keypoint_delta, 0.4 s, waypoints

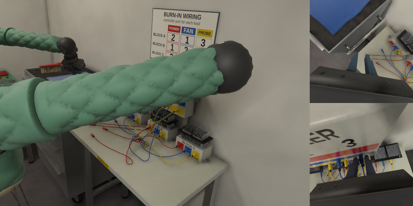R 138 415 1036, 41 82 39, 69 0 -73, 20. L -414 387 1230, 9 91 41, 98 0 -22, 21. Base. Camera 1476, 2 39 92, 100 -6 0

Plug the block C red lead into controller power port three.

R495490496 L510504496497499501496499499 B500500500
